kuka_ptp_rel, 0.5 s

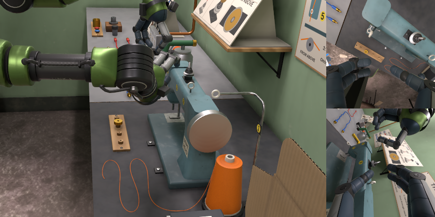R joints 8 6 85 47 -80 -63, 607 -91 267, 55 83 -5, 20 -7 98, 29, tips 0 -24 145, 12 23 146, -12 23 146. L joints -13 18 95 30 -84 135, 586 50 275, 1 0 -100, 46 -89 1, 37, tips 0 28 129, 12 -27 131, -12 -27 131. Torso joints 804. Base. Camera 413 -1010 618, 18 88 -44, 98 -17 5

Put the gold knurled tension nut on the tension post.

R: GRIP(29.6)
L: PTP_REL {A1 1.47, A2 -11.98, A3 -1.22, A4 1.15, A5 11.93, A6 -5.91}
L: GRIP(37.2)
